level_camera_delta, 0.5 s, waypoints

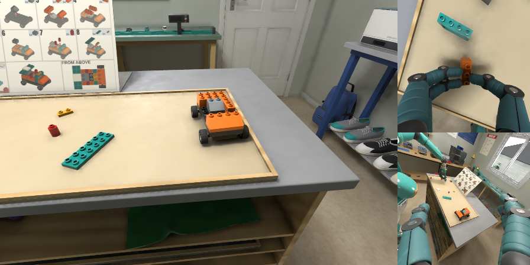R 257 -168 72, -82 23 53, 40 -43 81, 126, tips 0 -75 146, 12 74 147, -12 74 147. L -541 174 284, -9 99 13, 87 1 49, 10, tips 0 17 129, 12 -10 130, -12 -10 130. Base. Head 5 35. Camera 239, 0 58 81, 100 0 0

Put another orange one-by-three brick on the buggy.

R500500500 L685476538564514507497t500499499i500501500m500501500 B500500500
